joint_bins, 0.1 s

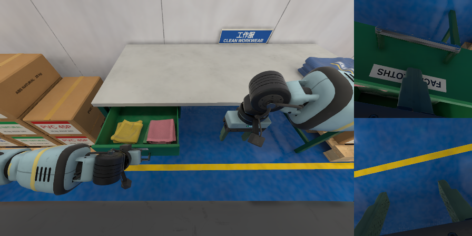R joints 116 51 -88 125 -93 91 -106, 414 -204 881, 0 0 -100, 0 100 0, 71. L joints 91 51 -101 135 18 -82 96, 416 192 743, 56 0 -83, -2 100 -1, 0. Torso joints 372. Base. Head 0 52. Camera 200 0 1266, 62 0 -79, 0 -100 0

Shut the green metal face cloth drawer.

128 128 128 129 128 128 128 164 131 127 128 124 131 131 126 0 128 128 128 128 128 128
